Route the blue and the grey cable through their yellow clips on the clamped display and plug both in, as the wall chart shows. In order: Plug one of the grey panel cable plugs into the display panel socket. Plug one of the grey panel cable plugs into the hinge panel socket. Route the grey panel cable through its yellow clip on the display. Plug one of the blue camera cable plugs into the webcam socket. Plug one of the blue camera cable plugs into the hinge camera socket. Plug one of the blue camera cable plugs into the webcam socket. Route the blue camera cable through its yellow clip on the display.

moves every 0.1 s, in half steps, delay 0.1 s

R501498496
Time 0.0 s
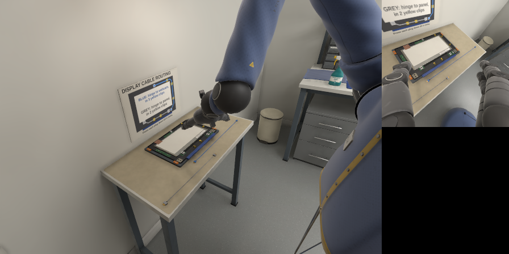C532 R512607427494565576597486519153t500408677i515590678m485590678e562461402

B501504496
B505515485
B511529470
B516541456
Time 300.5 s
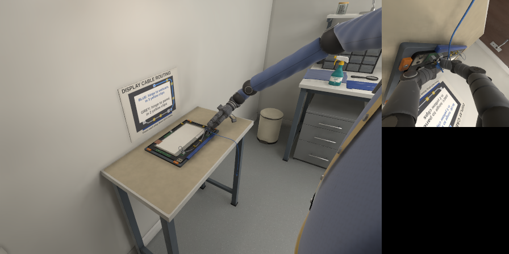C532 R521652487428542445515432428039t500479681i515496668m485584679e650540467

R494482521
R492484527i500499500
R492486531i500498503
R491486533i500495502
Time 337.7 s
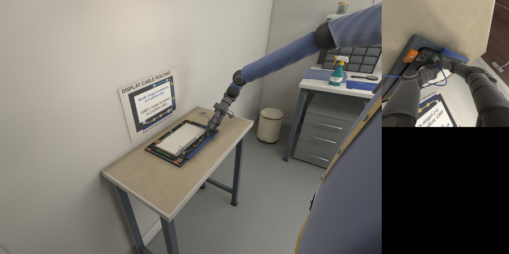C532 R521654486441559445520445419046t500480681i515495668m485602674e643535469

R503498497498500510500
hold
hold
hold
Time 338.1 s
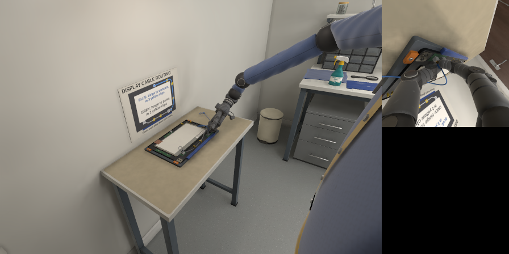C532 R522654486438555444523445420046t500481681i515495668m485602674e646538468

hold
R501496498
hold
hold
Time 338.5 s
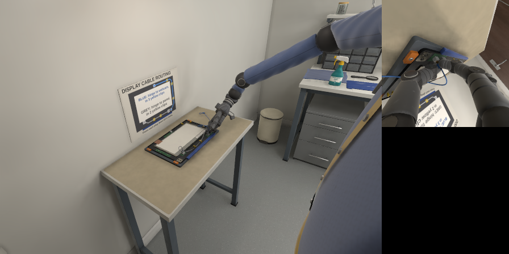C532 R522654486438555444523445420046t500480681i515495668m485602674e646538468

hold
hold
R501498498
hold
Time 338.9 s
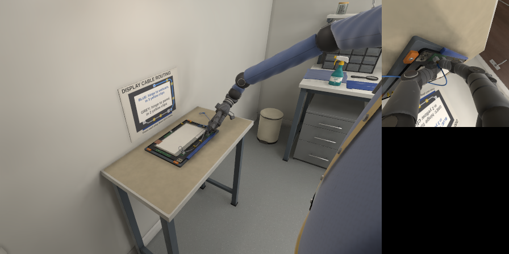C532 R522654486438555444523445420046t500481681i515495668m485602674e646538468

hold
hold
hold
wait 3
R501496496
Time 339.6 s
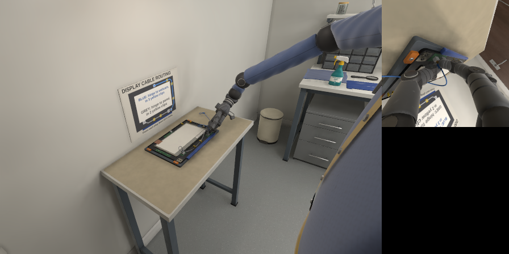C532 R522654486438555444523445420046t500481681i515495668m485602674e646538468

hold
R501494498
hold
hold
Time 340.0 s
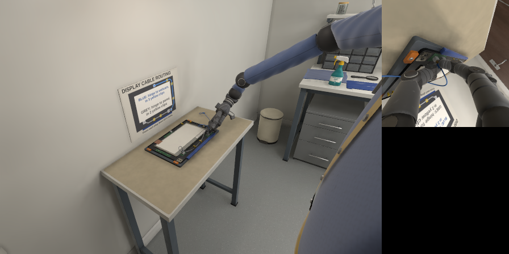C532 R522654486438555444523445420046t500481681i515495668m485602674e646538468

hold
hold
R501498498
R499500497
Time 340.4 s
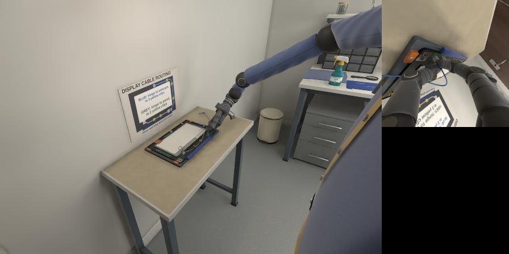C532 R522654486438555444523445420046t500481681i515495668m485602674e646538468

R500500496
hold
hold
hold
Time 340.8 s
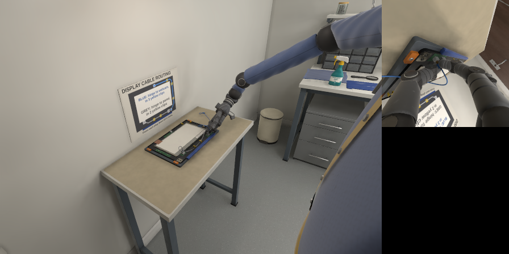C532 R522654486438555444523445420046t500481681i515495668m485602674e646538468

R499496497
R501494498
hold
R503492497
R503494497
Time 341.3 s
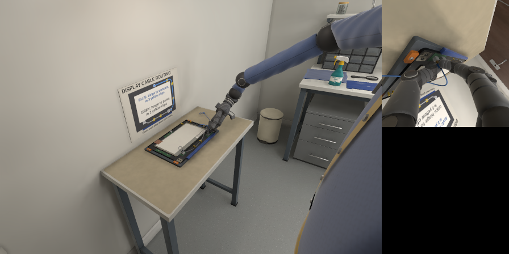C532 R522654486438555444523445420046t500481681i515495668m485602674e646538468

R503498497
hold
hold
R499498497
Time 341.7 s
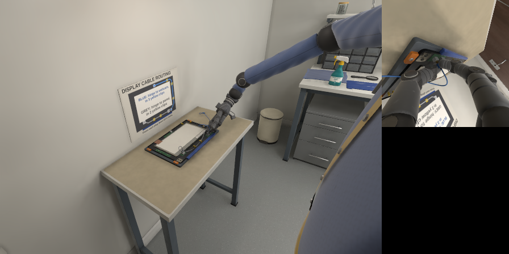C532 R523654486438555444523445420046t500481681i515495668m485602674e647538468

hold
hold
hold
hold
